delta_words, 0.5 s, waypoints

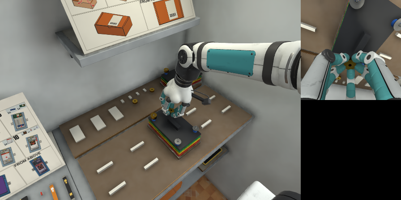R 76 517 464, -18 98 5, -98 -17 -13, 19, tips 0 -19 146, 16 -5 146, 9 13 146, -10 14 147, -18 -6 147. Base. Camera 648, -1 70 71, 100 1 0

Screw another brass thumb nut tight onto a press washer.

R right 73 up 3 near 58 tipnear 1 ccw 19 tipright 11 close 15t500513493i483507490m492485490r510482489l519507489 B500500500
